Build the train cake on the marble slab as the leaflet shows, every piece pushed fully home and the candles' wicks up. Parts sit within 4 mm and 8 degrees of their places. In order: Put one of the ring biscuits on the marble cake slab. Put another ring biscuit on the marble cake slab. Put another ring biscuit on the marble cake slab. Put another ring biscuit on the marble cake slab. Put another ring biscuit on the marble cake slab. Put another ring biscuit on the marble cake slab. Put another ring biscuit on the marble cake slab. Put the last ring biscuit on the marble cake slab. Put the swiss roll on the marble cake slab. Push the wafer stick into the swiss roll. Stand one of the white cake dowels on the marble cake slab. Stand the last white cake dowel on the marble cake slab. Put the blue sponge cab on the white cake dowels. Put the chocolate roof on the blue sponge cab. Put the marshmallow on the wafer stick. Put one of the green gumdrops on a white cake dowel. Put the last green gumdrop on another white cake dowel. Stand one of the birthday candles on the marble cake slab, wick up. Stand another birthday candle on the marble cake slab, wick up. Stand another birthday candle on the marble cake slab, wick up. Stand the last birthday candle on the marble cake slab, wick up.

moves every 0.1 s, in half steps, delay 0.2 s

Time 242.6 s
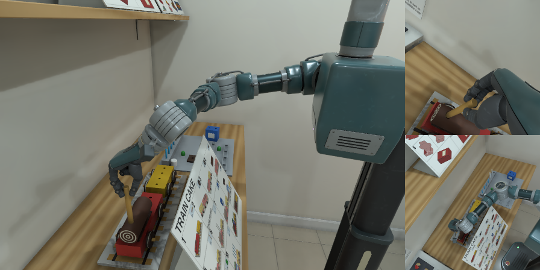C525 R457596372495600500401495514007t515536625i524558626m506556625r491541562l478539556e521549445

R502528499
R502532499500500500500t500504499i499496499e503510501
R502534499
R502528499
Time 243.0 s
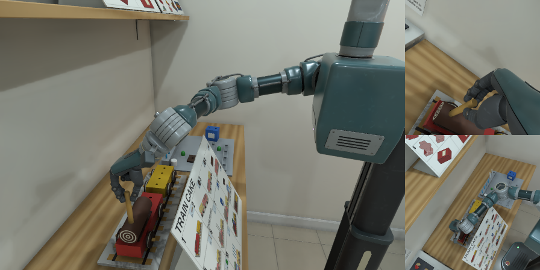C525 R457601372495600499401496514007t515536625i524558626m506556625r491541562l478539556e521552445

R502522499
R503514501
R503510501
R502508499
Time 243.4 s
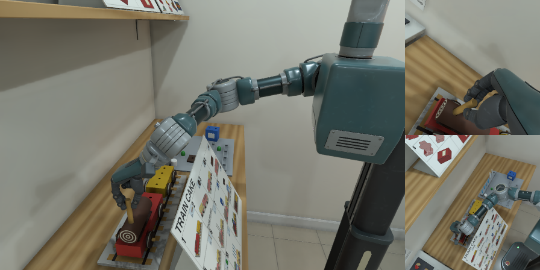C525 R457606372495600499401496514007t515535625i524558626m506556625r491541562l478539556e522554444

R502510499
R502512499
R502514499
R502518499
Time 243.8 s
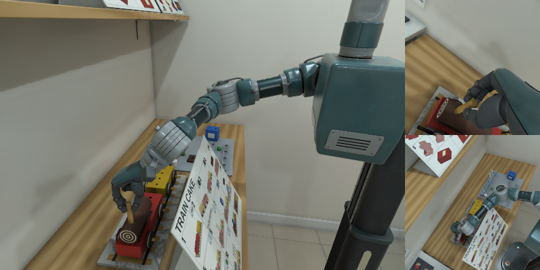C525 R457609372495600499401495514007t515535625i524558626m506556625r491541562l478539556e522555444

R502522499
R503524501
R503522501e508522497
R502520499e510526496
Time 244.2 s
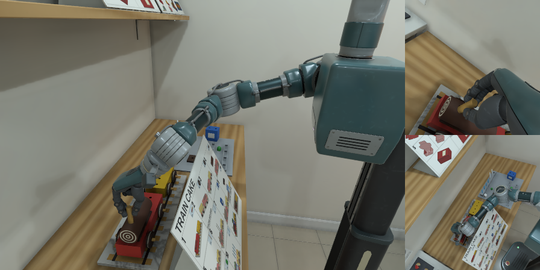C525 R457613372495600499401496514007t515535625i524558626m506556625r491541562l478539556e523557443

R502514499e508522497
R502506499e503512498
R503502501e503508501
hold
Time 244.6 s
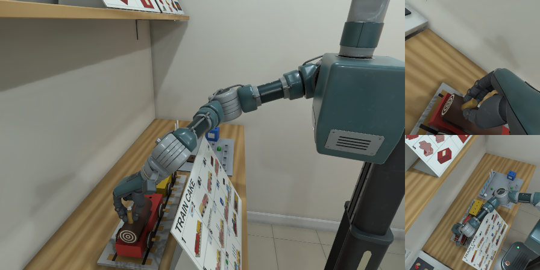C525 R457616372495600499401496514007t515536625i524558626m506556625r491541562l478539556e524561443

hold
hold
hold
hold
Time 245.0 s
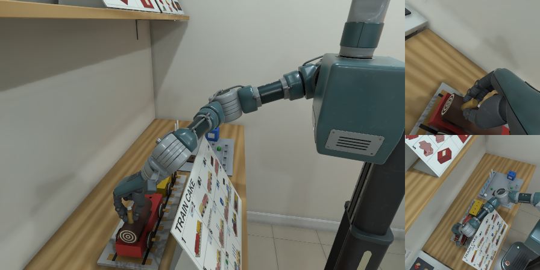C525 R457616373495600499401495514007t515536625i524558626m506556625r491541562l478539556e524562443

hold
hold
hold
Rt500504499i499496498m501500500
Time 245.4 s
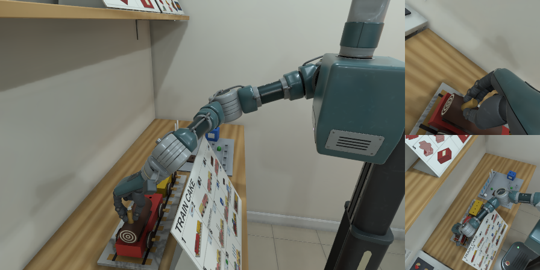C525 R457616373495600499401495514007t515536625i524558626m506556625r491541562l478539556e524562443

hold
hold
hold
Rt500503499i499498499
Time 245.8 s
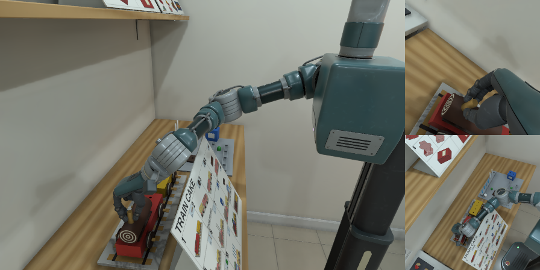C525 R457616373495600499401495514007t515536625i524558626m507557625r491541562l478539556e524562443

Rt500501500i500499500
Rt500499500i500501500m500501500
Rt500499500i500501500m500502500
Rt500498500i500502500m500503500
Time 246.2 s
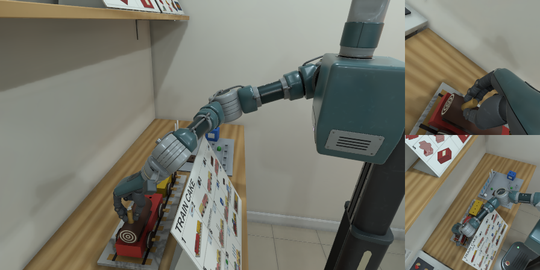C525 R457616373495600499401496514008t514535625i524558626m507557625r491541562l478539556e524562443

Rt500497500i500503500m500503500
Rt500495500i500505500m500505500r500500501l500500501
Rr500500502l500500502
Rt501498500
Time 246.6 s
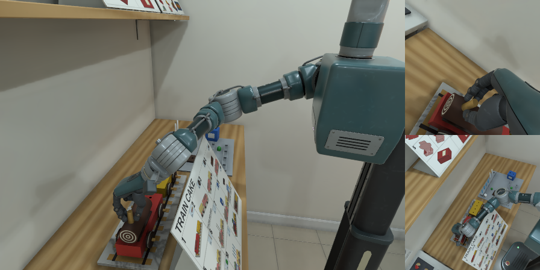C525 R457616373495600499401496514015t514531625i524562626m507561625r491541562l478539556e524562443

Rr500500502l500500502
R502498499r500500502
Rl501500501
hold
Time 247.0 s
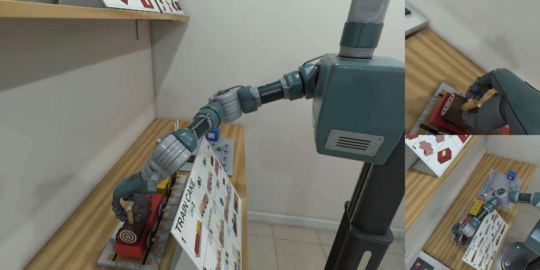C525 R457616373495600499401496514020t515529625i524564626m507563625r491540565l478539559e524562443

hold
hold
R502496499
R502476499
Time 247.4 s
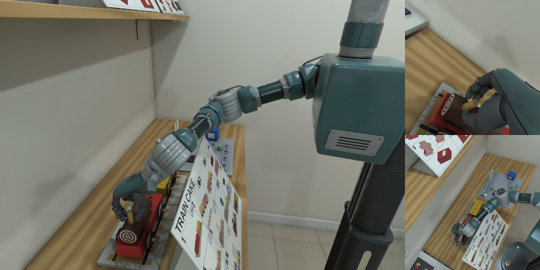C525 R457616372495600499401496514020t515529625i524564626m507563625r491541566l479539559e524562443

R503456501t500504500i500496500m500497500
R504450514t500506498i499497499m500498499
R506460532t501514496i499493498m499494498r499500498l500500498
R507474560t500503500i500498500m500499500r499500500l500499500e506486558
